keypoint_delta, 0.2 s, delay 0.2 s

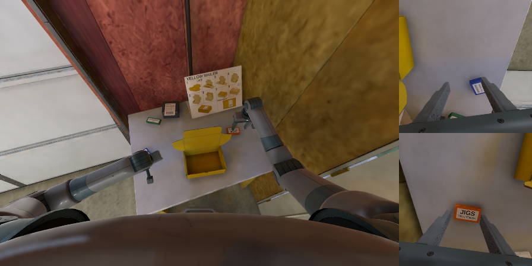R 255 784 542, -1 98 17, -100 0 -9, 70. L -260 782 316, -13 92 38, -89 7 -46, 76. Base. Head 0 57. Camera 893, 0 84 54, 100 0 0

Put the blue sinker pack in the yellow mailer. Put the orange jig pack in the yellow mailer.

R487550533500499507500500510 L431507597508508436486519469 B500500500
